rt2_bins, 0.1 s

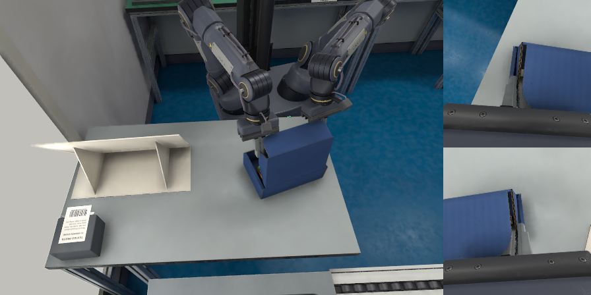R 489 -204 177, 30 1 -95, 3 -100 -1, 2. L 473 3 175, 29 3 -96, 13 -99 0, 2. Base. Camera 946 -422 891, -58 13 -81, 26 96 -4

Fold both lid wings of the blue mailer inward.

0 124 127 125 129 118 128 247 124 127 125 129 118 128 247 128 128 128
